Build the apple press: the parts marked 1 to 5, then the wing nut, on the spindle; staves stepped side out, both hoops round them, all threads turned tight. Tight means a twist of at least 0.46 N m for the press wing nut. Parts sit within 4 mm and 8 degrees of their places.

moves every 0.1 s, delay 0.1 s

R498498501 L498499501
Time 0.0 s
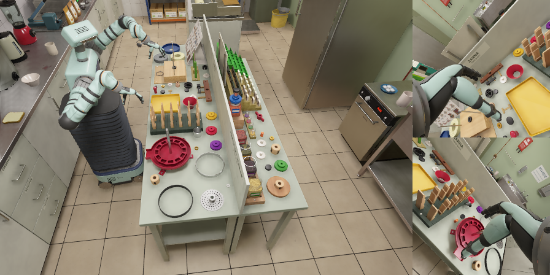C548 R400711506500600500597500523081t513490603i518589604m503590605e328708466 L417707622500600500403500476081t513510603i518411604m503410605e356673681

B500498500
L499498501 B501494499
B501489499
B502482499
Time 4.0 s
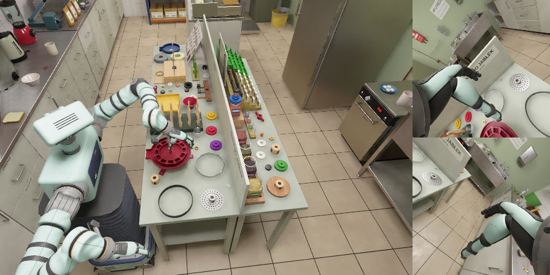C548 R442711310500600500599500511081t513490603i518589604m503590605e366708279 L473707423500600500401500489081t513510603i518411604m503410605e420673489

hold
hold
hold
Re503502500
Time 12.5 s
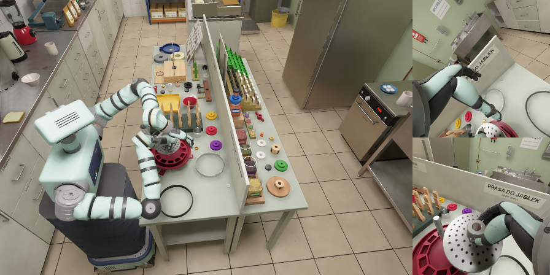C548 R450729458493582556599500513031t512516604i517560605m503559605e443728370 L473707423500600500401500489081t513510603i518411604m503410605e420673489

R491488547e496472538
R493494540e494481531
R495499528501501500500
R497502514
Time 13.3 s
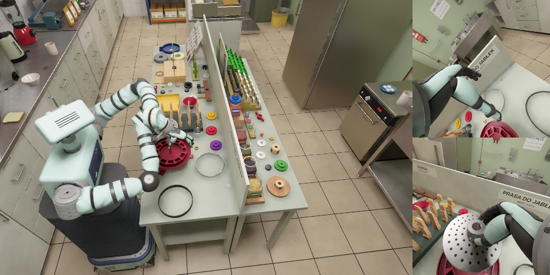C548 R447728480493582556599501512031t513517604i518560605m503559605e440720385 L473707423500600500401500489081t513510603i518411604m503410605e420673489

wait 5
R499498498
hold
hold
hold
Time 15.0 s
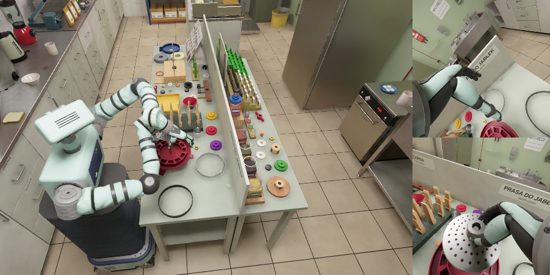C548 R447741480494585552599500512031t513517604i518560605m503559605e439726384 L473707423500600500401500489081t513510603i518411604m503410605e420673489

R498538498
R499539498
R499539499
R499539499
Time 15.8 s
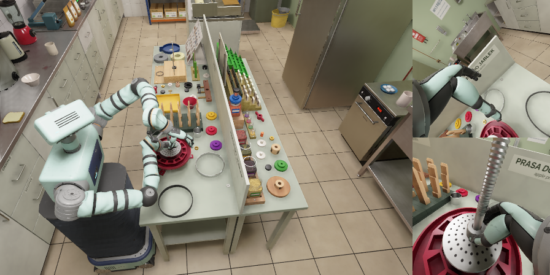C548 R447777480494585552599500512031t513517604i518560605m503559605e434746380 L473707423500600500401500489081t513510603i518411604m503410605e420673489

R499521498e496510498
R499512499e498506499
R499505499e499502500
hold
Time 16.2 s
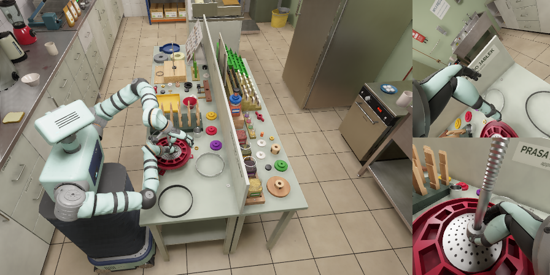C548 R447784480494585553599500512031t513517604i518560605m503559605e433749380 L473707423500600500401500489081t513510603i518411604m503410605e420673489

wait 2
Rt501516497i500489498m500495499
Rt500505499i500496499m500498499
Rt500499500i500501500m500501500
Rt500499500i500501500m500502500
Rt500499500i500502500m500502500
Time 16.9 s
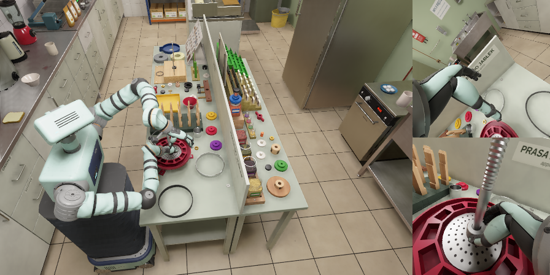C548 R447784480494585552599500512035t513514604i518562605m503561605e433749380 L473707423500600500401500489081t513510603i518411604m503410605e420673489

Rt500498500i500502500m500503500
Rt500495500i500506500m500506500
Rt500496500i500505500
Rt500498500i500503500
hold
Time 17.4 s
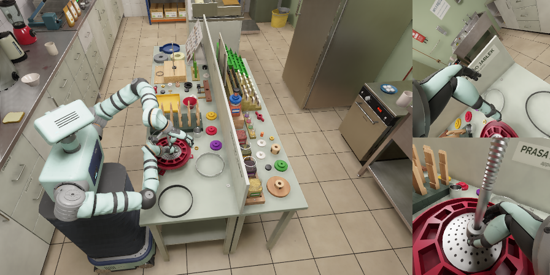C548 R447784480494585552599500512044t513511604i518567605m503567605e433749380 L473707423500600500401500489081t513510603i518411604m503410605e420673489

Rt500501500
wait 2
R499489493t500498500i500502500m500503500
R500479485
R503472475
R505470465499499500500e514487469
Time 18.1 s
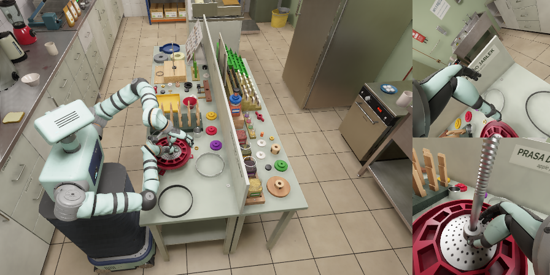C548 R447780477494585552599500512046t513510604i518568605m503569605e435748377 L473707423500600500401500489081t513510603i518411604m503410605e420673489

R507472458498498499500e514485462
R508475455498498499500e511485458
R509476454497498500500
R508477453497497500500
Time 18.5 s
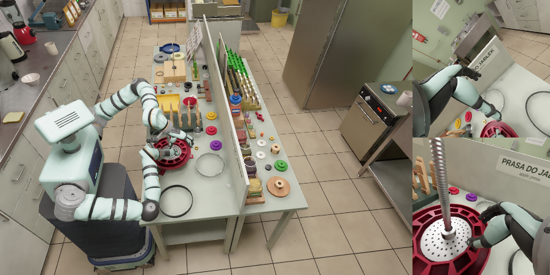C548 R451767457494586551599499514047t513509604i518569605m503570605e441740356 L473707423500600500401500489081t513510603i518411604m503410605e420673489

R508478453497497500500
R509478453496497500500
R509477453496497500500
R509477454497497500500
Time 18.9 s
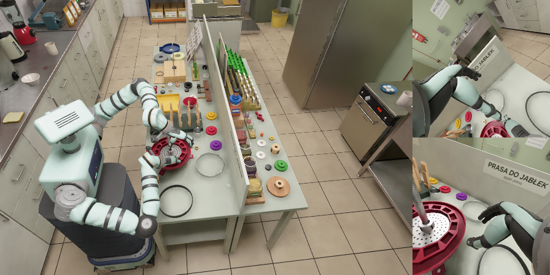C548 R456758437492588546598499518047t513509604i518569605m503570605e441733336 L473707423500600500401500489081t513510603i518411604m503410605e420673489

R508477454497497500500
R508477453496497500500
R509477453496497500500
R509477454496497499500
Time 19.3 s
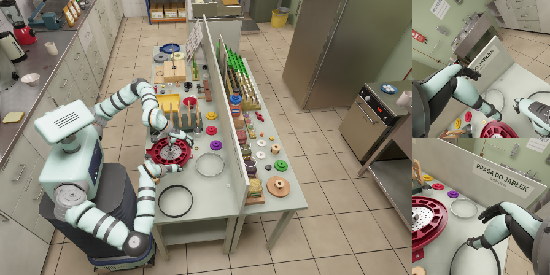C548 R460749416491590542597499523048t513509604i518569605m503570605e435723317 L473707423500600500401500489081t513510603i518411604m503410605e420673489

R509477454496497499500
R508477455496497500500
R508477455497497500500
R509478455497497499500
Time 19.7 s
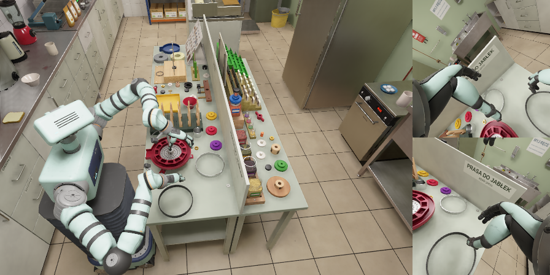C548 R464740398490592537596500527048t513509604i518569605m503570605e426716305 L473707423500600500401500489081t513510603i518411604m503410605e420673489

R509478455496497499500
R508477455496497499500
R508477455497497499500
R508478455497497500500
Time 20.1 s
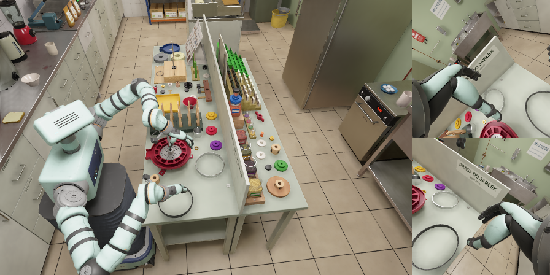C548 R469730375490594532595499532048t513509604i518569605m503570605e410707292 L473707423500600500401500489081t513510603i518411604m503410605e420673489

R508478455497498500500
R508478455497498499500
R508478456497498499500
R508479459497498499500
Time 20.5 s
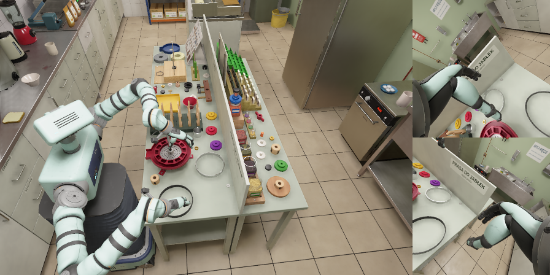C548 R474721354490595528594500535048t513509604i518569605m503570605e402701288 L473707423500600500401500489081t513510603i518411604m503410605e420673489

R506483468
R503488478
R501493489499500500500
hold
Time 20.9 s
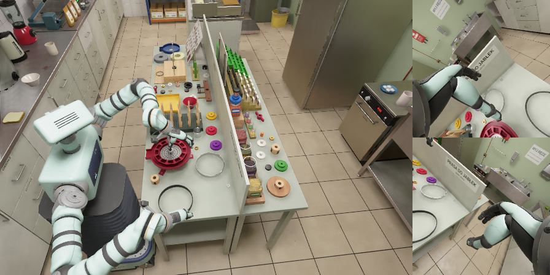C548 R477715341490596527593500537048t513509604i518569605m503570605e400700288 L473707423500600500401500489081t513510603i518411604m503410605e420673489

hold
hold
hold
hold
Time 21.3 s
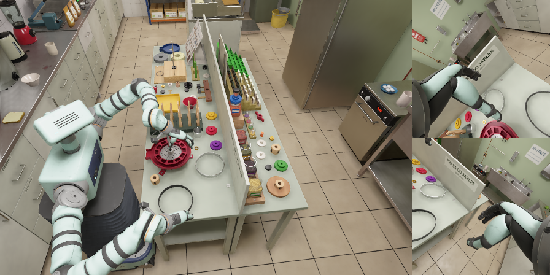C548 R477715341490596526593500537048t513509604i518569605m503570605e400700288 L473707423500600500401500489081t513510603i518411604m503410605e420673489

R498499503
hold
hold
R499498501
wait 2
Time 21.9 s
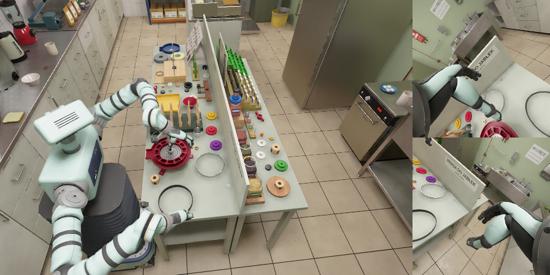C548 R477715342490596526593500537048t513509604i518569605m503570605e400700288 L473707423500600500401500489081t513510603i518411604m503410605e420673489

B499495505
B497487514
B495476524
B493466533
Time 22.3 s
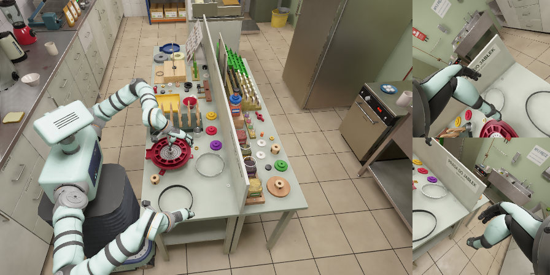C548 R479714343489596525592500540048t513509604i518569605m503570605e404700284 L472707424500600499401500485081t513510603i518411604m503410605e417673486

B491457542
B490450551
B489444557
B488439561
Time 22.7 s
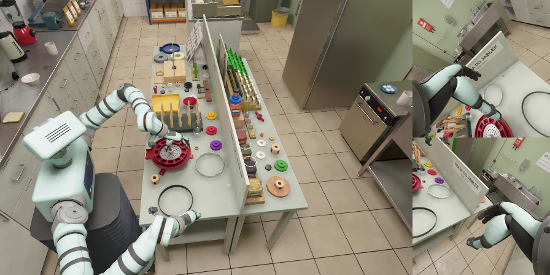C548 R487715340485596523584500554048t513509604i518569605m503570605e422700273 L468706419500600500405500470081t513510603i518411604m503410605e403673474

B488436564
B489435566
B489436565
B488438563
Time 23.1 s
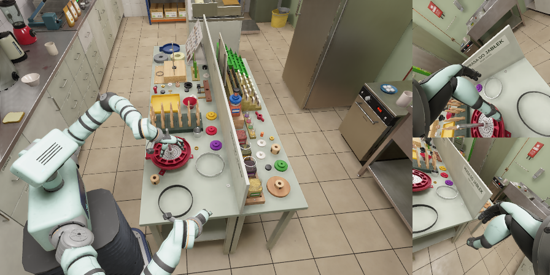C548 R498715340480596520572500569048t513509604i518569605m503570605e447700262 L463706414500600500412500452081t513510603i518411604m503410605e389673455

B489441559
B490446553
B491454546
B492462538
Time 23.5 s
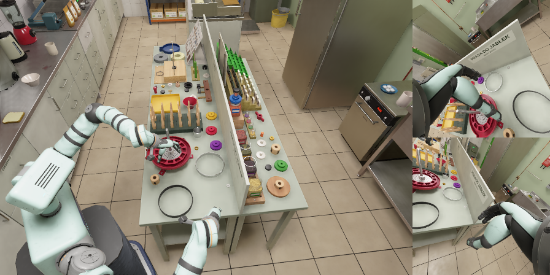C548 R507715342477596517560500580048t513509604i518569605m503570605e470700257 L461707409500600500421500438081t513510603i518411604m503410605e380673438

B494472529
B496482519
B498491509
B500495506
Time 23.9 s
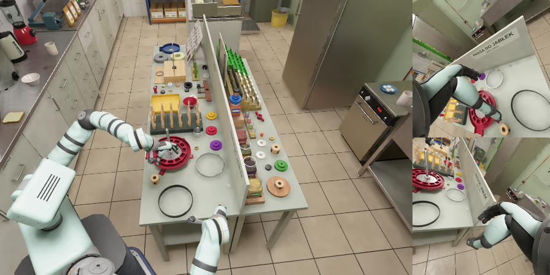C548 R510715344476596515555500584048t513509604i518569605m503570605e479700256 L460707408500600500426500433081t513510603i518411604m503410605e377673431

B503491512
B505482522
R503501497500500500500 B507472532
B509464541
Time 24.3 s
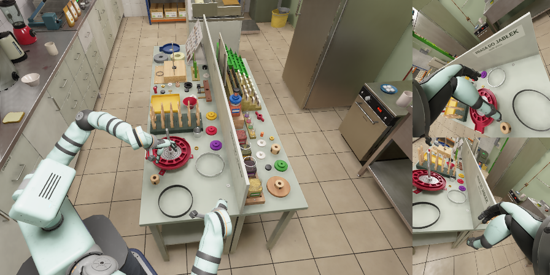C548 R512714349476596514550500586048t513509604i518569605m503570605e485700258 L459707411500600500429500430081t513510603i518411604m503410605e378673429

B512458550
R501499498 B514452558
B516446565
B517442570
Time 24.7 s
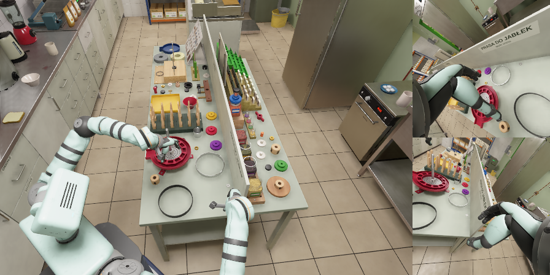C548 R527715364474596509533500594048t513509604i518569605m503570605e518700271 L463707414500600500443500418081t513510603i518411604m503410605e379673418

B519439574
B520436577
B520435578
B520435579
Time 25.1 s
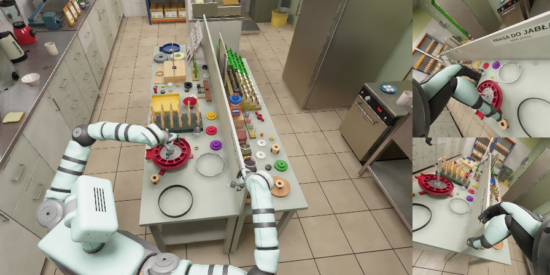C548 R539715387472596503510500599048t513509604i518569605m503570605e552700295 L466707422500600500464500407081t513510603i518411604m503410605e383673405

B520436577
B519438575
B518441571
B517445566
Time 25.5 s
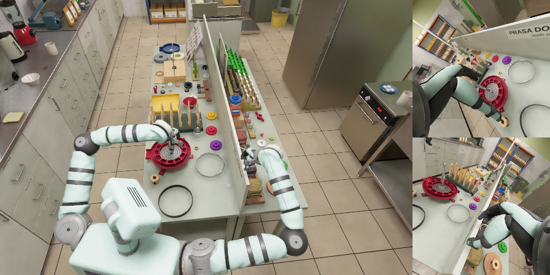C548 R546715413473596496487500599048t513509604i518569605m503570605e579700326 L466707429500600500486500401081t513510603i518411604m503410605e388673394

B515451560
B513457552
B510463544
B508471535
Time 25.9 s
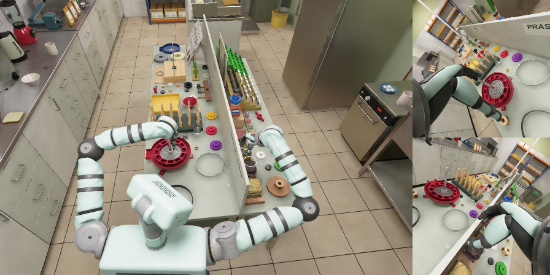C548 R547715432474596492471500596048t513509604i518569605m503570605e593700351 L466707435500600500503500400081t513510603i518411604m503410605e394673387

B505479526
B503487516
hold
hold
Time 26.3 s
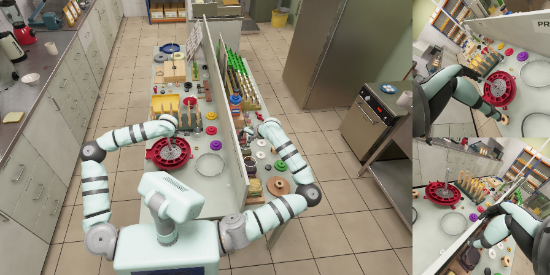C548 R546715438474596490466500594048t513509604i518569605m503570605e597700359 L465707437500600500508500400081t513510603i518411604m503410605e396673385

R499499498 B500500500
R509506498500501501500t500494500i500506500m500506500
R521515498499502502500t500493500i500508500m500507500
R531523497499503503500
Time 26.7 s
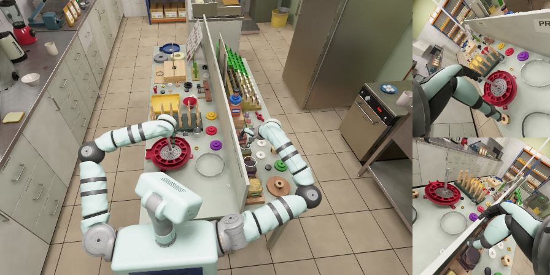C548 R550718437473596490468500595056t513506604i518574606m503574605e598699356 L464707436500600500508500400081t513510603i518411604m503410605e397673385

R536527495499503503500
R538529494499504503500
R539530493499505504500t500499500
R540531492499506505500
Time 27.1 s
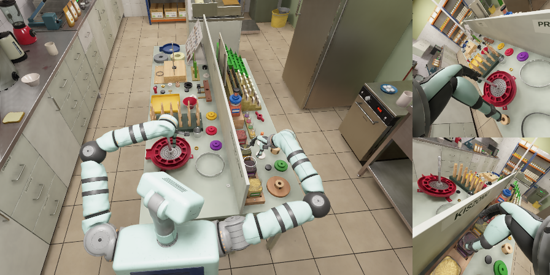C548 R567731436466594491473500596062t513502604i518577605m503576605e600695346 L465707436500600500508500400081t513510603i518411604m503410605e397673385

R539530492499505505500
R531523494499504503500
R521516495499503502500
R515512495500503502500
